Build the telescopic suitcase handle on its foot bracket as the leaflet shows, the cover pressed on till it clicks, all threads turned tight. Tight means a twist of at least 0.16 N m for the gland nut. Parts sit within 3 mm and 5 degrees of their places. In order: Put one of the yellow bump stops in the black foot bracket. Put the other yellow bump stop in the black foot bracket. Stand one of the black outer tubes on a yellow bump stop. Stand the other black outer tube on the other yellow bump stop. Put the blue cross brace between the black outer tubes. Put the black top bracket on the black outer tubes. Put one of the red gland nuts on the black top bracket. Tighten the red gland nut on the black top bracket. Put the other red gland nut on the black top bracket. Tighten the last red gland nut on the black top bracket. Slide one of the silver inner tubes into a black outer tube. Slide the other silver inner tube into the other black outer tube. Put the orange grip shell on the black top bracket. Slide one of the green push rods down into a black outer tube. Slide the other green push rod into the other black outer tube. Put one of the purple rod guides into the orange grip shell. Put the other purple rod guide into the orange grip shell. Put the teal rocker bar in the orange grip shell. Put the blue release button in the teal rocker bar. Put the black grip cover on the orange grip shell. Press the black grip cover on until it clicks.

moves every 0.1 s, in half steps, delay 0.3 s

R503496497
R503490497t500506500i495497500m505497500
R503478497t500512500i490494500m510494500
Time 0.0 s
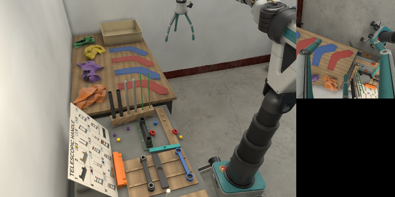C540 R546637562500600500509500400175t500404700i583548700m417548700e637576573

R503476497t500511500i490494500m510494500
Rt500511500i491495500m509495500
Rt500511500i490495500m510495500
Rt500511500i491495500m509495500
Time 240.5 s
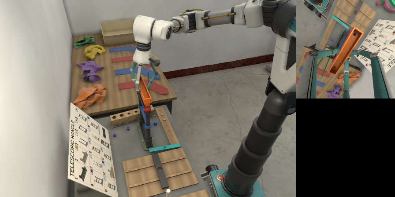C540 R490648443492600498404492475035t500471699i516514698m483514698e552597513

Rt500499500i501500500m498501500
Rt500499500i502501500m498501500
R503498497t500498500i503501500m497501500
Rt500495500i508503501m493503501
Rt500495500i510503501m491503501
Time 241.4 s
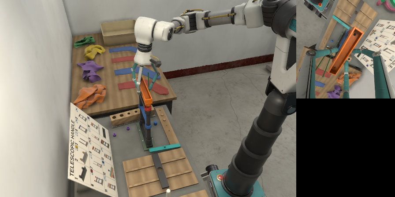C540 R491649443492600498404492475053t500464699i526518699m474518698e553597514

Ri501500500
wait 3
R503480497
R503462497
R503452497e493466508
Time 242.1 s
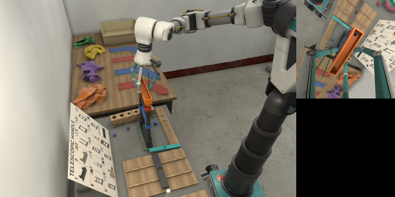C540 R491649443492600498404492475057t500464699i530517699m470518699e553597514

R503454497e493454513
R502468499
hold
hold
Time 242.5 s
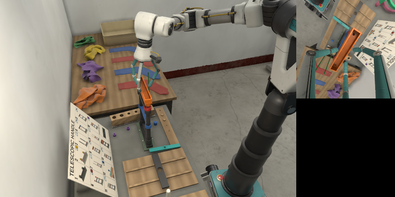C540 R491643443492600498404492475057t500464699i530517699m470518699e552595514

hold
hold
Rm499500500
Rt500491502i508505502m492504502
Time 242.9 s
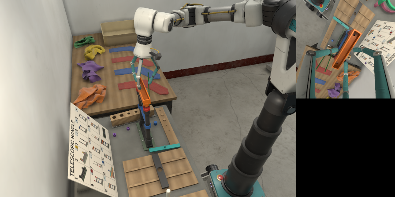C540 R490641443492600498404492475057t500464699i530517699m470518699e551590515

Rt500472504i525514504m475514504
Rt500459503i541524502m459524502
Rt500460499i541524498m458524498
Rt500469496i526515496m473515496
Rm489506497
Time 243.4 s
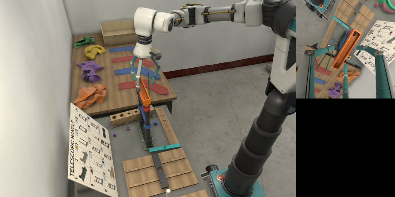C540 R490641443492600498404492475100t500443703i549528703m452528703e551590515

hold
hold
R503484503500502500500t500503500i498499500m502499500
R501474517t500508500i494496500m507496500
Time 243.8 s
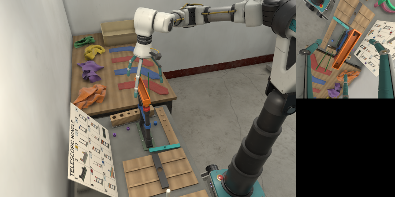C540 R490641443492600498404492475175t500404700i583548700m417548700e551590515

R497476551500508497500t500512500i491495500m510495500
R493488587501512494500t500511499i491495499m509495499
R489498614501518494500t500511499i491495499m509495499
R489502627501518494500t500512500i491495500m509494500
R489502627501518494500t500513500i490494500m510494500
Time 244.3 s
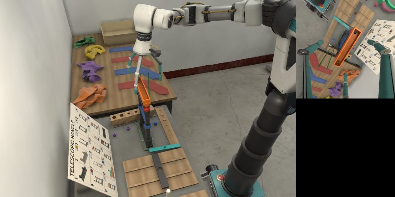C540 R490638447492600498403492476162t500413700i576544700m424544700e552589517

R489506624501518492500t500513500i489494500m511494500
R492528602501518492500t500513500i490494500m510494500e533490535
R493550575501518492500t500513500i490494500m511494500e526504523
R497568541501516494500t500513500i489494500m511494500
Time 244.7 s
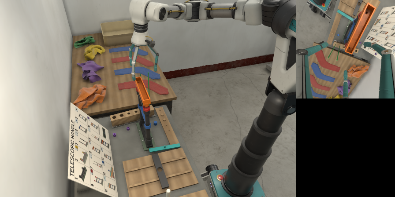C540 R488638469496600499401496487132t500429699i563537700m437536700e560587527

R500572516502514496500t500513500i490494500m510494500
R501556502t500512495i490494500m510494500
R503536495500504500500t500512484i490494496m510494495
R505520496t500512473i490494487m510494486
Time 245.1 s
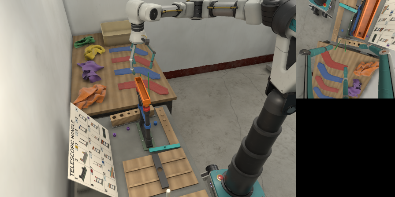C540 R487646484501600498400501498098t500447699i549529699m451528699e565587531

R503510497t500512476i490494477m510494476
Rt500511487i490494474m510494475
Rt500510496i491495483m509495484
Ri492495492m508495493
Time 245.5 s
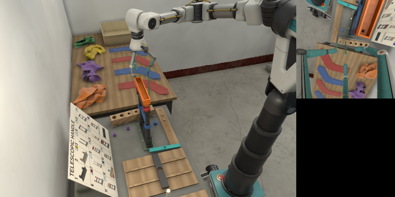C540 R487655485502600498400502502063t500466681i535520694m466520693e565590531

R503498497t500505499i494497498
Ri495497500m505497500
Ri499500500m501500500
R503500497t500504498i496498498m504498498
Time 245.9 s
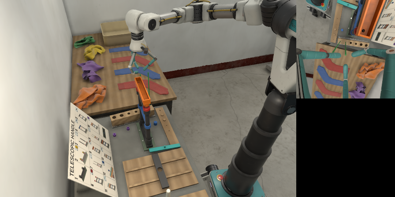C540 R487656485502600498400502502034t500479668i522512668m479512668e566591531

R503510497t500500501i499500500m501500500
R504520499t500502499i497498499m503498499
R506530498t500498501i500500501m500500501
R504534499503500500500
